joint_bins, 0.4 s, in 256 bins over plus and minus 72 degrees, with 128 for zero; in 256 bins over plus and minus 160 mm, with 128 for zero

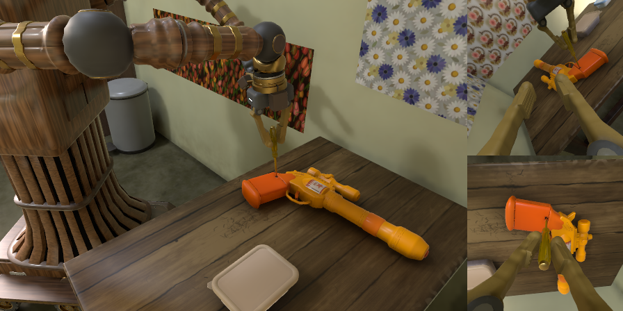R joints 97 17 75 61 96 77 -72, 615 -133 150, 12 -2 -99, 90 43 10, 12. L joints 107 26 37 78 59 -39 20, 616 58 204, 35 -90 -24, -88 -23 -41, 28. Torso joints 114. Camera 570 -762 521, -6 83 -55, 100 6 -1

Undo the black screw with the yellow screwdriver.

130 129 128 131 129 129 149 0 128 128 128 128 128 128 128 71 128
